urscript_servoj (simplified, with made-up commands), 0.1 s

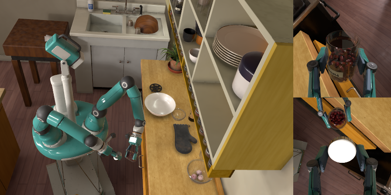R joints -37 34 98 18 31 -89, 457 165 183, 15 61 -77, 91 22 35, 54. L joints 35 12 132 76 41 0, 452 270 98, 63 -55 -55, -78 -43 -45, 54. Torso joints 533. Camera 1314 -214 1585, -61 39 -69, 45 89 10
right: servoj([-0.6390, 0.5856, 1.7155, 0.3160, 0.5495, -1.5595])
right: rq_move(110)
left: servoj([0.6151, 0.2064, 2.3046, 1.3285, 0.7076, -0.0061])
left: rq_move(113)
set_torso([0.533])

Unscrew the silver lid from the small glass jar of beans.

right: servoj([-0.6385, 0.5757, 1.7167, 0.3112, 0.5589, -1.5541])
right: rq_move(135)
left: servoj([0.8142, 0.1424, 2.3374, 1.3092, 0.8382, -0.0523])
left: rq_move(138)
